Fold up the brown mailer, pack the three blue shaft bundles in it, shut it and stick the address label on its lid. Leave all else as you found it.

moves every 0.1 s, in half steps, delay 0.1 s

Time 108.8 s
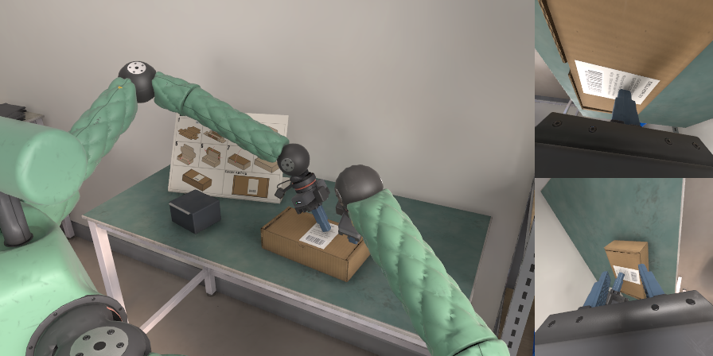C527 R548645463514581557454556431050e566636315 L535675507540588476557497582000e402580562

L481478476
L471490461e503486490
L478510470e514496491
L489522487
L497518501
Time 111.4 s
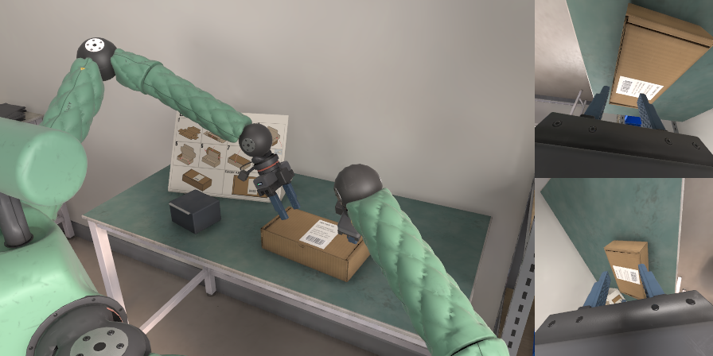C527 R547645463514581557454556431050e566636315 L508658506540588476556497582050e375563560

L427456538e415518518
L440464531e433518514
L465478518e466512509
L487490507500500500500
hold
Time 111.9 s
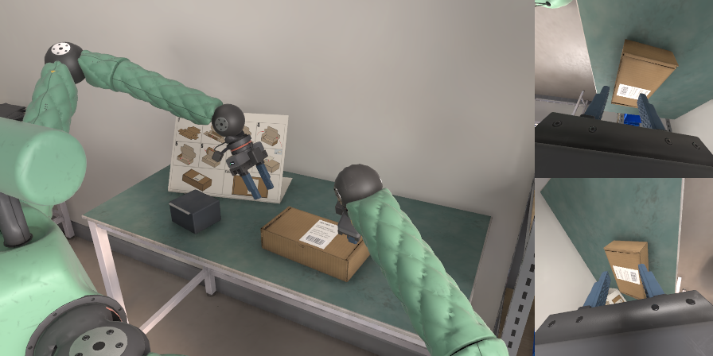C527 R547645463514581557454556431050e566636315 L492648515540588476557497582050e354566563

L498498499
hold
hold
hold
hold
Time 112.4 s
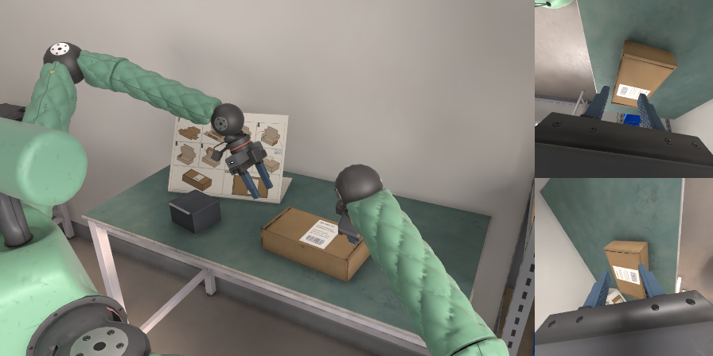C527 R547645464514581557454556431050e566636315 L492648515540588476556497583050e353566563

hold
hold
hold
hold
hold
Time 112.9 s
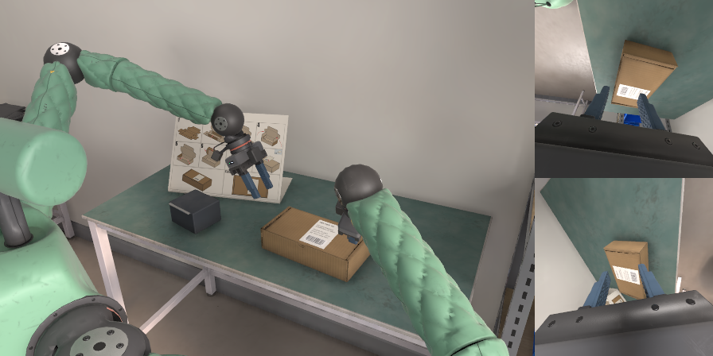C527 R547645463514581557454556431050e566636315 L492648515540588476556497583050e353566563

hold
hold
hold
hold
hold
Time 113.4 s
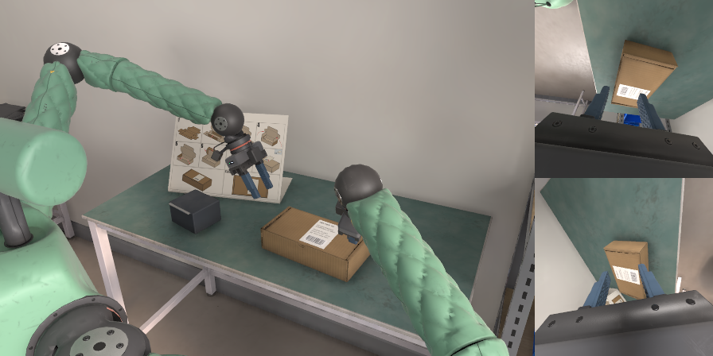C527 R547645463514581557454556431050e566636315 L492648515540588476556497583050e353566563

done
